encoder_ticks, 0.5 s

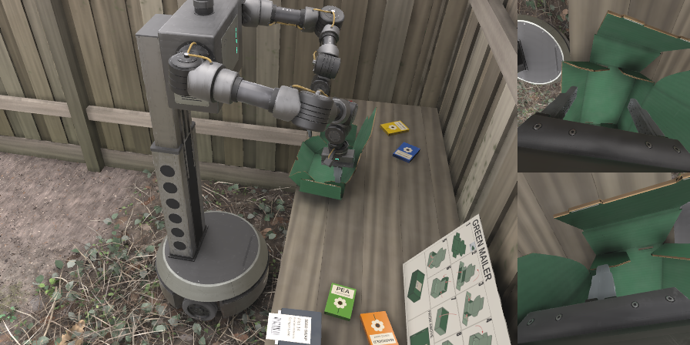R joints 84 11 -116 83 -62 -9 79, 548 -113 884, 11 -2 -99, -99 10 -12, 0. L joints 83 16 -106 107 -70 -20 83, 471 90 927, 15 -8 -99, 98 -9 16, 92. Torso joints 840. Base. Camera 504 -1369 1948, -15 75 -65, 98 20 1
3009,2169,731,2997,1344,1946,2946,0,2996,2232,844,3267,1252,1821,2995,92,840,0,0,2048

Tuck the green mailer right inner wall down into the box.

3000,2174,726,3018,1354,1912,2959,0,3027,2230,722,3410,1265,1681,3141,64,839,0,0,2048
